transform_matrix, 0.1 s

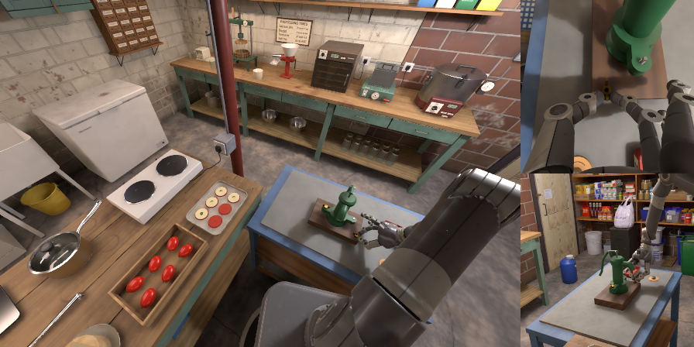R 518 -235 879, 25 52 -82, 93 -35 7, 9, tips 0 -18 175, 30 106 171, 0 15 178, -30 106 171. Base. Camera 18 173 1772, 66 14 -74, 21 -98 0
matrix: 0.253 0.934 0.251 0.518 0.782 -0.350 0.515 -0.235 0.569 0.066 -0.820 0.879; gripper: 0.009; thumb: 0.000 -0.018 0.175; index: 0.030 0.106 0.171; middle: 0.000 0.015 0.178; ring: -0.030 0.106 0.171
base: 0.000 0.000 0.000

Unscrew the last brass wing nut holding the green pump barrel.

matrix: 0.253 0.934 0.251 0.518 0.783 -0.350 0.515 -0.235 0.569 0.066 -0.820 0.879; gripper: 0.055; thumb: 0.000 -0.045 0.176; index: 0.030 0.122 0.159; middle: 0.000 0.041 0.179; ring: -0.030 0.118 0.162
base: 0.000 0.000 0.001
